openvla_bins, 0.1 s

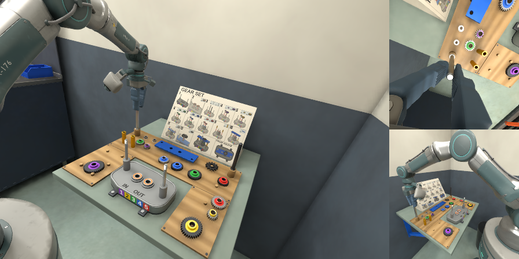R -281 -108 870, -15 88 45, -32 39 -86, 14. Base. Camera 503, 16 -88 -45

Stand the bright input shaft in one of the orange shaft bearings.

130 117 122 128 128 128 20 128 128 128
